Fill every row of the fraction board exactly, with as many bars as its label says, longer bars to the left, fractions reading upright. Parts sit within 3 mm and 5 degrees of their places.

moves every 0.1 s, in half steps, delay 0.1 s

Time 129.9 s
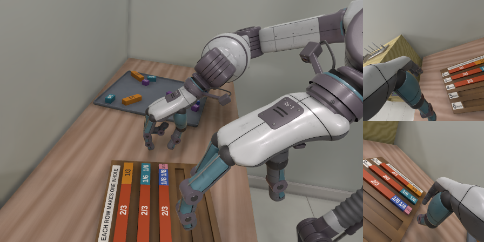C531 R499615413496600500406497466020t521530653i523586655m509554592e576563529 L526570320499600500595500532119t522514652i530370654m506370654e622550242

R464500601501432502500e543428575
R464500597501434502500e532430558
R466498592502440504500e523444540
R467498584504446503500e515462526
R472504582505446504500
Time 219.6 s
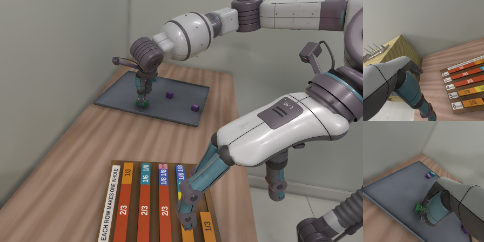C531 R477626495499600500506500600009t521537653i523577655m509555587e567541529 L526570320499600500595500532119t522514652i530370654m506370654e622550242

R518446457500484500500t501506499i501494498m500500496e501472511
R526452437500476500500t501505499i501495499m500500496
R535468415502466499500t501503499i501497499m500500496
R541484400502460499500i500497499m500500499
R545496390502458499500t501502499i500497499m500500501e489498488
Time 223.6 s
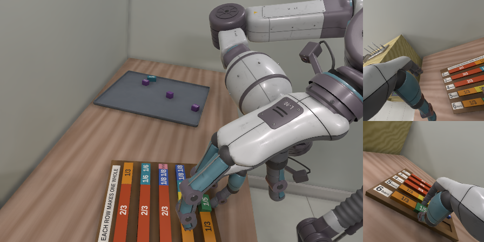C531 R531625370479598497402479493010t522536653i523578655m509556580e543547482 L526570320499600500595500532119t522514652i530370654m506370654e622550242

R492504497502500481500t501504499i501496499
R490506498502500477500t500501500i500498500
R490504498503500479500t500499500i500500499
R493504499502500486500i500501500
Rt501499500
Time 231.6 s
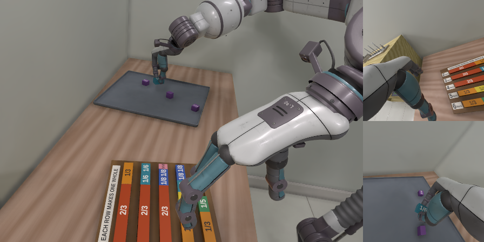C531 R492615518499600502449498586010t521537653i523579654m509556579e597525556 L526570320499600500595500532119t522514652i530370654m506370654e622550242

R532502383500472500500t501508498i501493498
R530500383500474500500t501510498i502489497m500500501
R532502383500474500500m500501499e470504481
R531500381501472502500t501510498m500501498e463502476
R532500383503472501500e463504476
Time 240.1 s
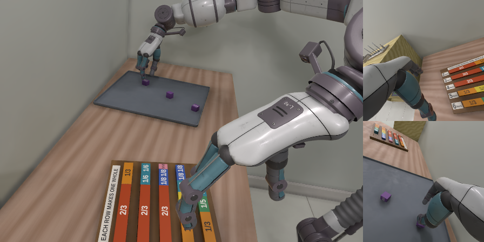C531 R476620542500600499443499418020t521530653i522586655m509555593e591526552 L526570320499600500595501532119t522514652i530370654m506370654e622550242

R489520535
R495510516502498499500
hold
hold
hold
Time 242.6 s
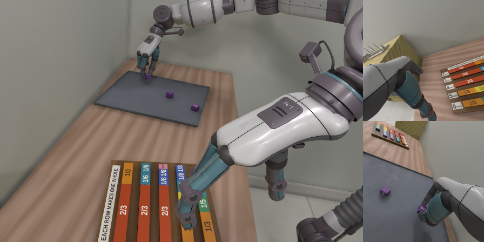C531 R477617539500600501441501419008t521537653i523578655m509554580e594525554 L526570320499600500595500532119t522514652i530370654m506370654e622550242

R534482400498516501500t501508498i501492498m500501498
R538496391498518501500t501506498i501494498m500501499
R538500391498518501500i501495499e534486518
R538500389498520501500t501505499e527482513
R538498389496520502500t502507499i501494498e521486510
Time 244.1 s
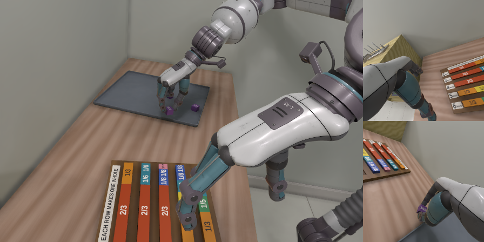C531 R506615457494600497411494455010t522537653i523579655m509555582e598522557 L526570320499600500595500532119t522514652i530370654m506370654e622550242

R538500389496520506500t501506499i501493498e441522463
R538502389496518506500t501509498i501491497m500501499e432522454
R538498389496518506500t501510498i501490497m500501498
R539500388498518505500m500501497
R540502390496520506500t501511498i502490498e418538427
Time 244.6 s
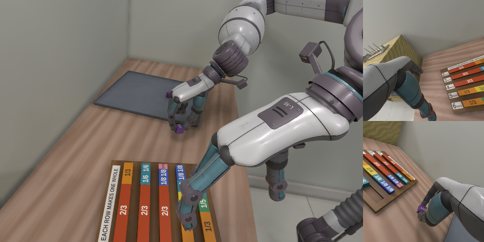C531 R515615430489599496405488471009t522537653i524577654m509555580e581529545 L526570320499600500595500532119t522514652i530370654m506370654e622550242

R539502388497520508500e412540415
R539502388499518507500t501510498m500500499e412542406
R539500388499518507500t501507498i501493498e413548392
R536506394499518507500t501505499i500495499e420550388
R534516404499516507500t501503499i500497499m500500501e433554386
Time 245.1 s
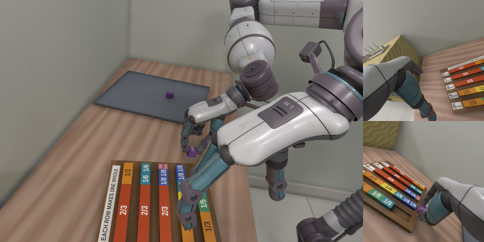C531 R524615402482598496403482487009t522537653i524578655m509556579e560540521 L526570320499600500595500532119t522514652i530370654m506370654e622550242

R528524423501512506500t500502499i500498499m500500503e450550402
R520524443501510506500t500501499m500499504e465540423
R514520466t500501500i500498500m500499505
R507510483t500505499i500495499
Rt501509498i501491498m500500501
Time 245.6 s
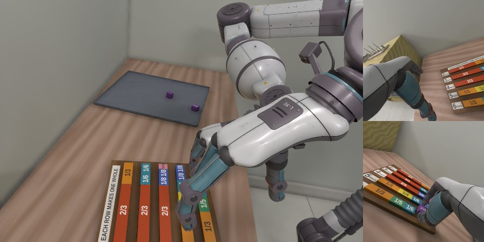C531 R529620389478598498403478494010t522536653i523578655m509554584e553549505 L526570320499600500595500532119t522514652i530370654m506370654e622550242

Rt501510498m500501497
Rt501508498i501492498m500500496
R499502503t501506499i501494499
R497508504t500505499i500495499m500500498
R498518505498500501500t500504499i500496499m500501500
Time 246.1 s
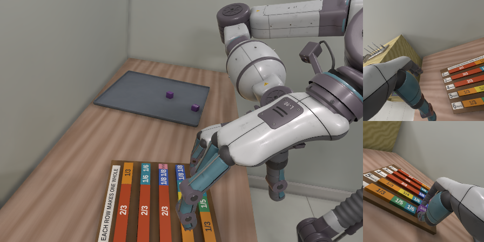C531 R529620390478598498403478494009t522537653i523578655m509555581e553549505 L526570320499600500595500532119t522514652i530370654m506370654e622550242

R500522504t500503500i500497499m500500502
R499520503t500502500i500498499m500500503
R499514498t500501500m500499504
R501512497i500499500m500500504
R503508496m499500504
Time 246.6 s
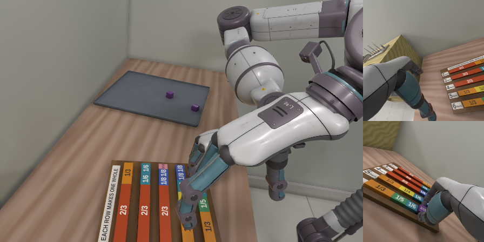C531 R529625390478597497403478494010t522536653i523579655m509554585e554552505 L526570320499600500595500532119t522514652i530370654m506370654e622550242

R504504498m499500504
R504502498499500498500
R502502499500500496500m500500502
R496504497500500487500t501500500m500500502e495486498
R492506497503500479500t500499500i500499500m500500501
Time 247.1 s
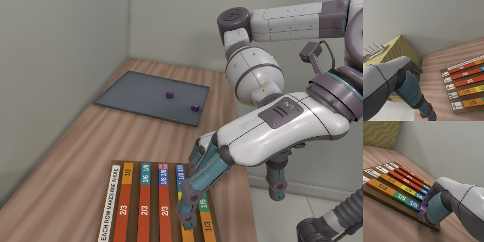C531 R529625390482598497402481494009t521537653i523580655m508554589e554551505 L526570320499600500595500532119t522514652i530370654m506370654e622550242

R490506498502500477500t500499500i500499500
R492504497503500479500i500500499m500500499
Ri500501500
R497502499t500498500i500501500
Ri500501500
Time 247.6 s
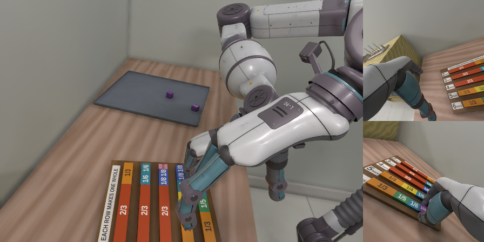C531 R528626389495600499400495494011t521537653i523581655m508554589e553548505 L526570320499600500595500532119t522514652i530370654m506370654e622550242

Rt500496500i499503500
Rt500495501
Rt501495501
R500498500t501495501i500501500
R500488500
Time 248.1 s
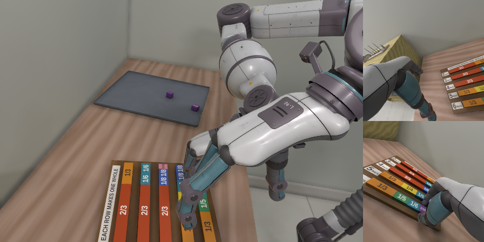C531 R528626389495600499400495494016t522532653i523584655m508554589e553548505 L526570320499600500595500532119t522514652i530370654m506370654e622550242

R499474503t500498500i500501500
R492456515500502500500t500502500m500500502e501470515
R485448532499506498500t500501500m500500503e507462530
R475454553499510498500t499500500i500502500e518462549
R468472575499512498500m500500502e533474564
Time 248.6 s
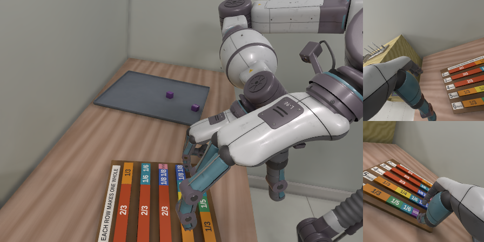C531 R526617395496600498400496498018t522531654i523585655m508554591e554542511 L526570320499600500595500532119t522514652i530370654m506370654e622550242

R461486594498514501500e544474578
R460498606496516500500e554480585
R460500610494516501500e563484584
R461500612493516499500e570484584
R465500612491516500500e573482582
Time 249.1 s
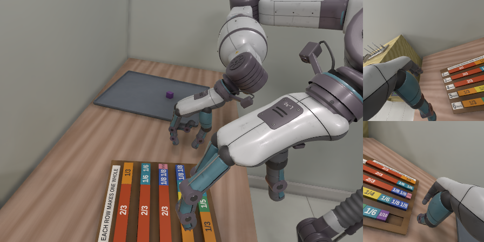C531 R516615420495600495401496511019t521531654i523586655m508554592e568537531 L526570320499600500595501532119t522514652i530370654m506370654e622550242

R467500611489516501500e576482578
R471500611488516504500e580484574
R472498613488518504500e582482568
R477500613486518503500e585482565
R479500612484516504500e586482559
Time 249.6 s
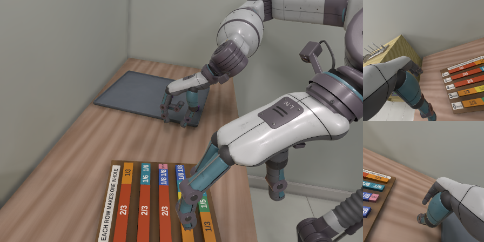C531 R508615447493599486403496525019t521531654i523586655m508554592e588532549 L526570320499600500595501532119t522514652i530370654m506370654e622550242

R483504612482516505500e589482556
R485502611482516505500e590480553
R488502612480516506500e589480547
R490500613479516508500e589478542
R493500614478516509500
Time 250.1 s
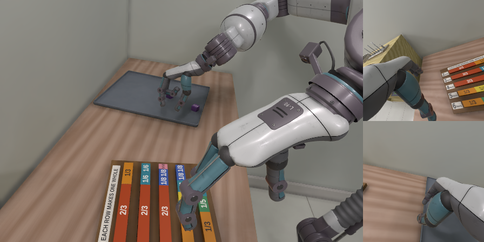C531 R504615475486595471408498539019t521531654i523586655m508554592e610527562 L526570320499600500595500532119t522514652i530370654m506370654e622550242

R497502614476516510500
R501502612474516511500
R503504611473518514500
R504510613473518514500
R507518611474516515500
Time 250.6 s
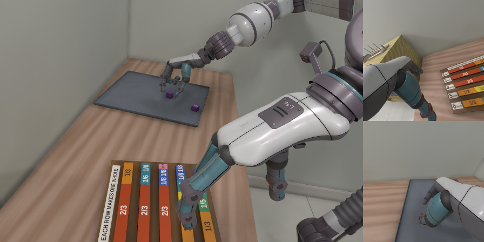C531 R503616502472584454415499552019t521531654i523586655m508554592e630522569 L526570320499600500595500532119t522514652i530370654m506370654e622550242

R509526601474514515500
R511530587476512515500
R509530565481510512500
R507526548488508508500
R503514523494506505500
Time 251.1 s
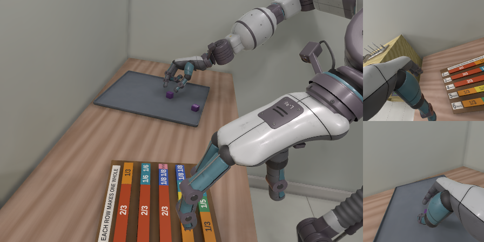C531 R505622521459572444420501560019t521531654i523586655m508554592e637520570 L526570320499600500595500532119t522514652i530370654m506370654e622550242

R499504507
hold
hold
hold
R500514500
R502528499500498500500
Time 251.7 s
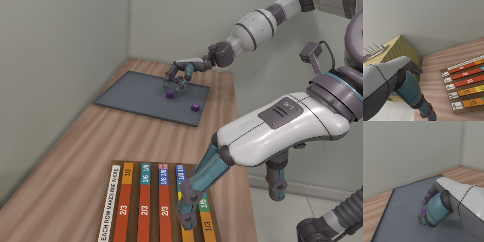C531 R505622522457571444421500561019t521531654i523586655m508554592e636520570 L526570320499600500595500532119t522514652i530370654m506370654e622550242

R502536499
R500530500t500503500i500496500
R500522500t500506500i500493500
R500514500t501508498i501491498
R500510500t500501500i500497500
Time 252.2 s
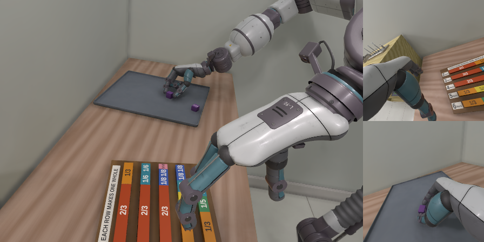C531 R505630522458571443420501560012t521535654i523581655m508554592e633522569 L526570320499600500595500532119t522514652i530370654m506370654e622550242

R500506500t500501500i500497500
R500504500t500507498i501492498m500500498
Rt501514496i502485495m500500496
Rt500508498i501492498
Rt500504499i500497499m500500496
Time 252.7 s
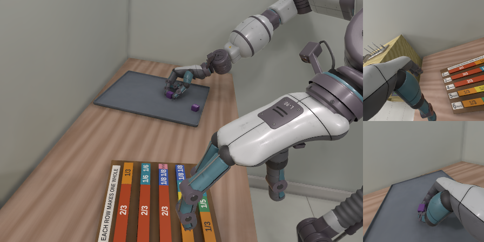C531 R505631522458571443420501560008t522537653i524577654m509554590e632523569 L526570320499600500595500532119t522514652i530370654m506370654e622550242

R500494500m500500496
R500484500m500500496
R498464501503502496500m500500496
R497454499508502494500i501495499m500500497
R496462497516500487500t501506499i501494499m500500497
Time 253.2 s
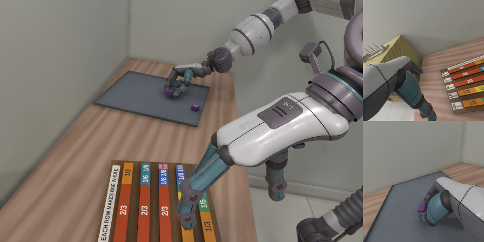C531 R505626522458572444421501561009t521537653i523578654m509554583e635521570 L526570320499600500595500532119t522514652i530370654m506370654e622550242

R497482495524498481500t501507499i501493499m500501497
R496494493532498475500i501493498m500501497
R495498489538500469500
R494498488544500464500t501506499i501494499
R493496486548498462500t500505499i500496499
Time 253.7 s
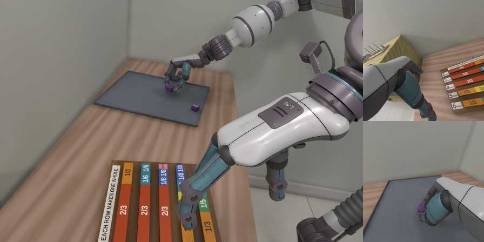C531 R504623522473590464421501561009t522537653i524577654m509555579e631521569 L526570320499600500595500532119t522514652i530370654m506370654e622550242

R491496487552498460500t500504499i500497499m500500502
R488498486553500459500t500502499i500497499m500500503e404530470
R488500486554500457500i500498500m500499505e391530462
R486498487557500457500t501502500m500499505
R490502485555500458500t501504499i501495499m500500503
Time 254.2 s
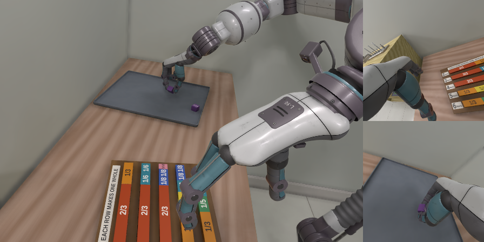C531 R504623520507600506420502560010t521537653i523579655m509554583e609528562 L526570320499600500595501532119t522514652i530370654m506370654e622550242

R488500486552500462500i501496499
R490504489549500464500t500503499e394522437
R491504491545500466500t500502500i500497499m500500501e403512437
R492504493539500471500e420510444
R492502493533498476500t501503500e438512453
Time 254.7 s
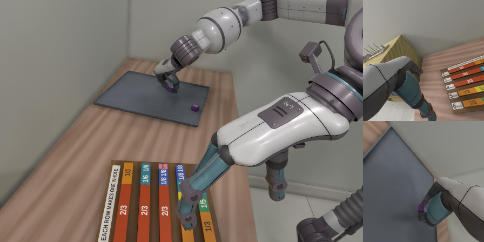C531 R503623519536582544421502561010t521536653i524578655m509555586e585533548 L526570320499600500595501532119t522514652i530370654m506370654e622550242

R495504496523498484500m500500501e455512465
R495502498515500490500i500498500
R497514499509500495500m500500501
R498526501t500502500i500498500m500500502
R500534500
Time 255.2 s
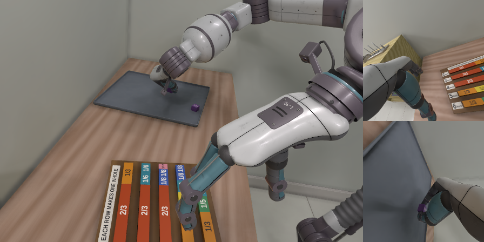C531 R503624519544570556420501560010t522537653i523579655m509554587e578536542 L526570320499600500595501532119t522514652i530370654m506370654e622550242

R500530500t500501500i500498500
R500522500t500501500i500499500m500500499
R500512500t500500499i500501500
R500506500
Rt500499500i500501500
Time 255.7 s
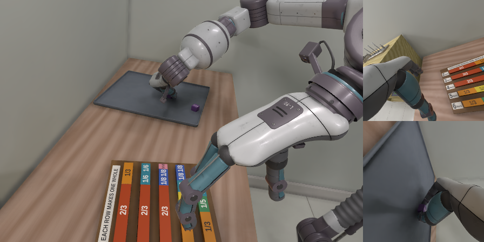C531 R503630519544570556420501560011t522536653i523580656m509554588e578538541 L526570320499600500595500532119t522514652i530370654m506370654e622550242

Rt500498500i500501499
Rt500496500i499503499
Rt500495500i499506500m500500501
Rt500497500m500500503
Ri500503500
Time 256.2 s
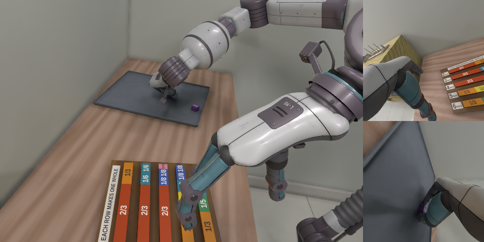C531 R503630519543570556420501560017t522531653i523584655m509554588e578538541 L526570320499600500595500532119t522514652i530370654m506370654e622550242

R500496500m500500503
R500488500m500500503
R500474500
R500462500i500499500
R500454500e507478510
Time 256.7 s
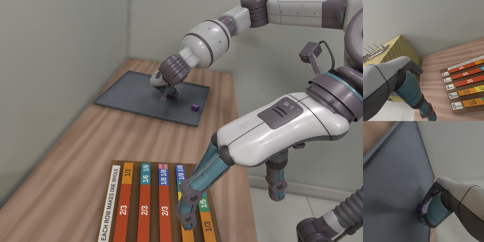C531 R503627519543571556420501560019t522531653i523586655m509554593e579537542 L526570320499600500595500532119t522514652i530370654m506370654e622550242

R500454500e504476507
R500466500
R500484500
hold
hold
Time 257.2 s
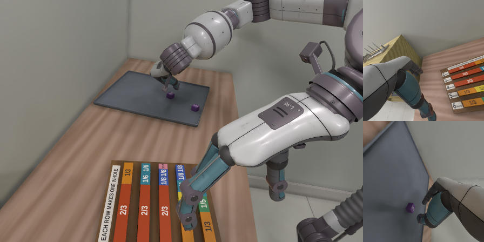C531 R503619519543571556420501560018t522531653i523585655m509554593e580533543 L526570320499600500595500532119t522514652i530370654m506370654e622550242

hold
Rt500499500i500501500
R501502502498502501500
R501504502494502505500
R504506503488502508500
R505504504480500514500
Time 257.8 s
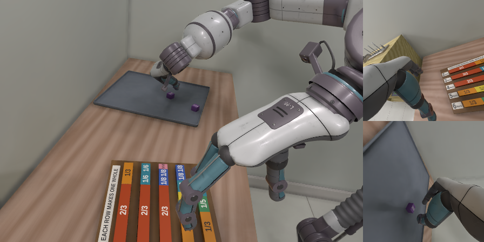C531 R503619519542573554421501561020t521530653i523586655m509554593e581533544 L526570320499600500595500532119t522514652i530370654m506370654e622550242

R505504506473500523500
R508502512461500533500
R511504512452500538500
R512500514447500541500
R510500511448500542500
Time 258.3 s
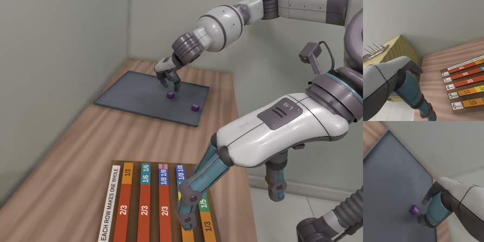C531 R504622520523593529421501561020t521530653i523586655m509554593e601530557 L526570320499600501595500532119t522514652i530370654m506370654e622550242

R507500510454502537500
R505504506464500527500
R502504504479500515500
R500502500490500507500
hold
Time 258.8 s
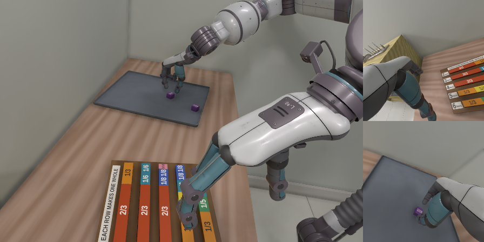C531 R504622520501600500421500561020t521530653i523586655m509554593e616526564 L527570320499600500595500532119t522514652i530370654m506370654e622550242

hold
hold
R501510502
R501520502
R501528502
